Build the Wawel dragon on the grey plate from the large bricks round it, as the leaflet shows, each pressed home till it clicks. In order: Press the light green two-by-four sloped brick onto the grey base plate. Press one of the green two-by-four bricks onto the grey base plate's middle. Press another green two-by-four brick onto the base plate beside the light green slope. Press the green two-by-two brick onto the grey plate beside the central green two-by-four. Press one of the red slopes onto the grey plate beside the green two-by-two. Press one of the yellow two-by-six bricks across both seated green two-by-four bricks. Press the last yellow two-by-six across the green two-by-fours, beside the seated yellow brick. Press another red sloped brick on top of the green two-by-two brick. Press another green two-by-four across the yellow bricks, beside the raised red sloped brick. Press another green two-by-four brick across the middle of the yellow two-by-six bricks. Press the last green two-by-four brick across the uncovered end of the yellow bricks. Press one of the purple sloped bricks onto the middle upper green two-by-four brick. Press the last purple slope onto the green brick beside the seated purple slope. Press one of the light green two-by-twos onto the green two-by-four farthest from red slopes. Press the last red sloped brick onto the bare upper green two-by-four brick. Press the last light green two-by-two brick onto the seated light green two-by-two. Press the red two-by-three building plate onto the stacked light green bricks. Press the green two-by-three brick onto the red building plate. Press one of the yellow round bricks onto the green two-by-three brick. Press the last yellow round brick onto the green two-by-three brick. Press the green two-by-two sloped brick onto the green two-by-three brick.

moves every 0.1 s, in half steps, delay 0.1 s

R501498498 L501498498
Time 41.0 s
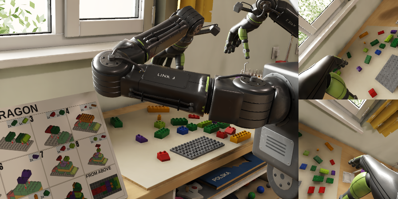C516 R584557611500600500458500591096t515488623i521606624m504606625r487607622l472604602e661548584 L520574550500600499542499409096t515512623i521394624m504394625r487393622l472396602e480553477

hold
R500500496499498502500
R498506492496498502500
R494512490491496504500
R492516486488494505500e504504500 L503498499
R489520482485494505500e504504500
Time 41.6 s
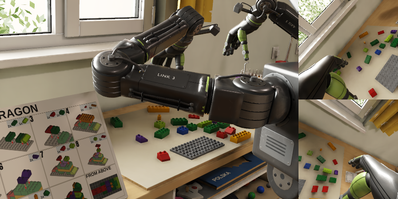C516 R582560608498600495455504589096t515488623i521606624m504606625r487607622l472604602e661549585 L520574550500600499542499409096t515512623i521394624m504394625r487393622l472396602e480553477

R488522477482492508500e509508501
R485528470476492509500e506512501
R483530465472492512500e511518502
R482530459469492514500e511520502
R481526457466492515500e513518501
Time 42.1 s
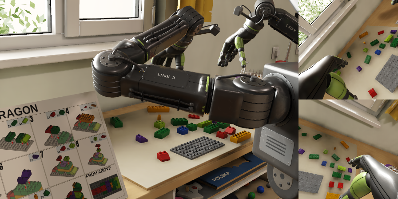C516 R578567601491596475448517584096t515488623i521606624m504606625r487607622l472604602e663552585 L520574550500600499542499409096t515512623i521394624m504394625r487393622l472396602e480553477

R481526452462492517500e513522501
R480522447457494519500e516522500
R479518444451494520500e512520500
R481508445449498521500e514522499
R483502446444502521500e515528497
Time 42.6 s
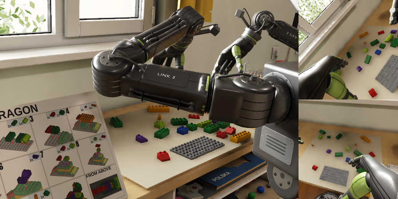C516 R572573586479577439439538569096t515488623i521606624m504606625r487607622l472604602e666557585 L520574550500600499542499409096t515512623i521394624m504394625r487393622l472396602e480553477

R483490449441504522500e517526498
R484484456436506523500e518528497 Le500500500
R485474466433512524500e521528496
R485470478428516521500e522532494
R487458490426518520500e519526495
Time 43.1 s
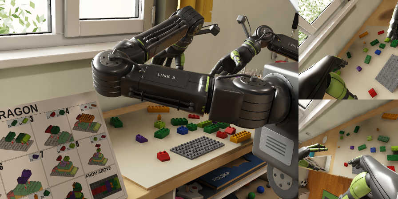C516 R566567573462525411432558545096t515488623i521606624m504606625r487607622l472604602e671564584 L520574550500600499542499409096t515512623i521394624m504394625r487393622l472396602e480553477

R487450506424522519500e519522495
R488436521422524519500e517522494
R492416534419524520500e517516494
R496402546417524519500e514504496
R500394556414522517500e511502497
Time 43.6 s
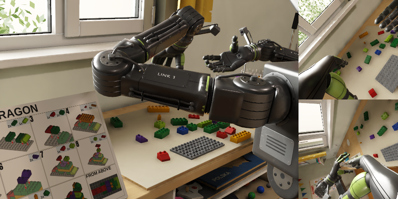C516 R562547579447455428427567512096t515488623i521606624m504606625r487607622l472604602e676569583 L521574550500600499542499409096t515512623i521394624m504394625r487393622l472396602e480552477

R505390563412520516500e508498498
R513400570410516515500e508498498
R516414576407512513500e508498498
R518434577406508510500e508496498
R519452576407506509500e508498498
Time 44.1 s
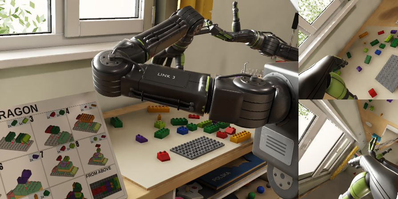C516 R564520601449414495418551473096t515488623i521606624m504606625r487607622l472604602e678569582 L521574550500600499542499409096t515512623i521394624m504394625r487393622l472396602e480553477

R517468570406502506500e508496498
R513482558407496504500e505496499
R510490547408490503500
R505500531409486501500
R499512518410486496500
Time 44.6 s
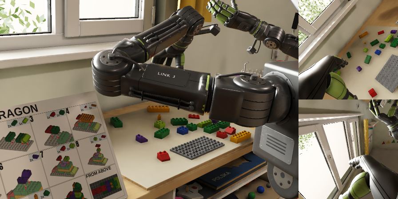C516 R567516620450439561419510443096t515488623i521606624m504606625r487607622l472604602e680567582 L521574550500600499542499409096t515512623i521394624m504394625r487393622l472396602e480552477

R492532507408486491500e496492502
R485556498412486481500e489504503
R482578492419488472500e484508504
R485590489428492468500e484506504
R492606486438496464500e485516503
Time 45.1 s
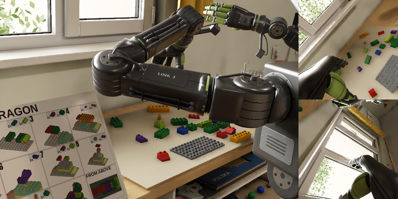C516 R564533622438507578423475441096t515488623i521606624m504606625r487607622l472604602e678566582 L521574550500600499542499409096t515512623i521394624m504394625r487393622l472396602e480552477

R501604478443496463500e487514502
R514610471444496461500e493516500
R526616467445496459500e498520499
R535610463450496459500e504516498
R545608459453498461500e510520494
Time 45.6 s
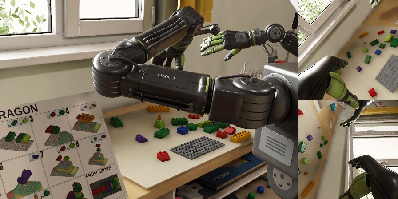C516 R567564614448564557416475452096t515488623i521606624m504606625r487607622l472604602e676570583 L520574550500600499542499409096t515512623i521394624m504394625r487393622l472396602e480553477

R552602454456498461500e513520494
R558590452458498462500e513516494
R558580452461498464500e513516494
R554566455466498467500e510514494
R550554457470496471500e510512494
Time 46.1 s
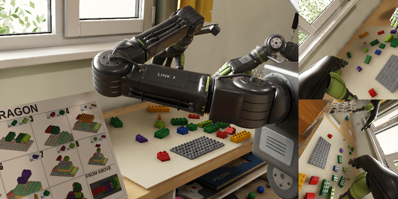C516 R582591601476594525410488458096t515488623i521606624m504606625r487607622l472604602e680575581 L521574550500600499542499409096t515512623i521394624m504394625r487393622l472396602e480553477

R547544463474496473500e510510494
R542534467478498478500e506506497
R535526472482498483500e506508497
R527520477486498485500e504508498
R521512484490500490500
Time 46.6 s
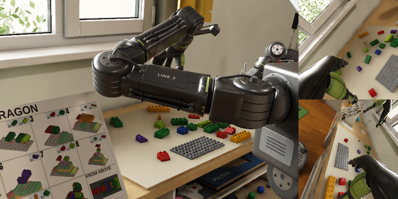C516 R593602591495600504410498457096t515488623i521606624m504606625r487607622l472604602e683578579 L521574550500600499542499409096t515512623i521394624m504394625r487393622l472396602e480553477

R513506489495500493500
R506502494498500496500
hold
hold
hold
hold
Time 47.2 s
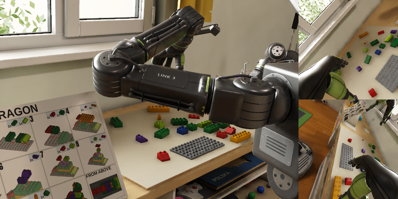C516 R596604590500600500410500457096t515488623i521606624m504606625r487607622l472604602e683578579 L521574550500600499542499409096t515512623i521394624m504394625r487393622l472396602e480553477

hold
R501496498
hold
R502496497
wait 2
L503498499
L514496508500504500500
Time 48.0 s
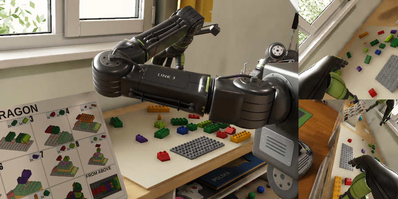C516 R596603589500600500410500457096t515488623i521606624m504606625r487607622l472604602e683578579 L521574550500600499542499409096t515512623i521394624m504394625r487393622l472396602e480553477

L540490527501512498500e512476532
L569486549501522498500e521456551
L583484557502526501500e529446561
L576486548502522501500e531456557
L552490530502514501500e523468536
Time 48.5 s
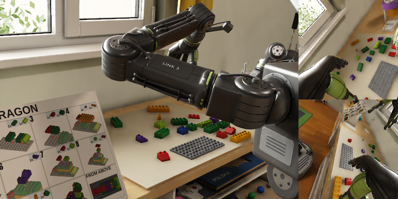C516 R596603589500600500410500457096t515488623i521606624m504606625r487607622l472604602e683578579 L535572560500600499527499404096t515512623i521394624m504394625r487393622l472396602e484545487

L524494511e512484516
hold
hold
hold
hold
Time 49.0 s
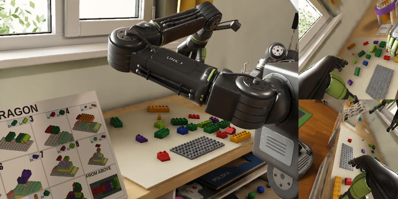C516 R596603589500600500410500457096t515488623i521606624m504606625r487607622l472604602e683578579 L539571563500600500523500403096t515512623i521394624m504394625r487393622l472396602e488541492

hold
L502498497
hold
L500496496
hold
hold
